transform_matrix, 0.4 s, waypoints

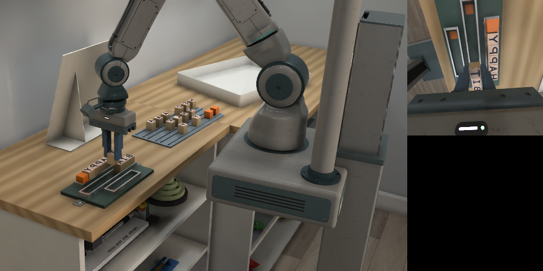R 446 151 877, 0 0 -100, 99 -13 0, 21. Base. Camera -176 1294 1505, 29 -87 -40, -94 -34 5
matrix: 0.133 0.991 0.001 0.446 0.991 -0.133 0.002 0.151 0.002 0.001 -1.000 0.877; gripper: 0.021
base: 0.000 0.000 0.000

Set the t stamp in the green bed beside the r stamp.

matrix: 0.124 0.992 0.002 0.444 0.992 -0.124 0.002 0.150 0.003 0.001 -1.000 0.866; gripper: 0.013
